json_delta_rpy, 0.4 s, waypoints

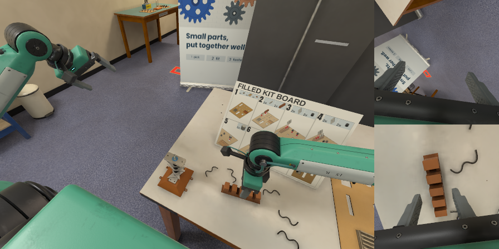R 440 -37 843, -1 0 -100, 99 11 -1, 55. L 490 550 1095, 65 -6 -76, -53 67 -51, 110. Base. Camera 129 36 1385, 65 30 -70, 42 -91 0

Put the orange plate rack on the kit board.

{"right": {"position": {"x": -0.6, "y": -0.4, "z": -33.6}}, "left": {"position": {"x": 0.0, "y": -0.1, "z": -0.1}}, "base": {"forward": 0.1, "left": 0.2, "turn_left": 0.0}}
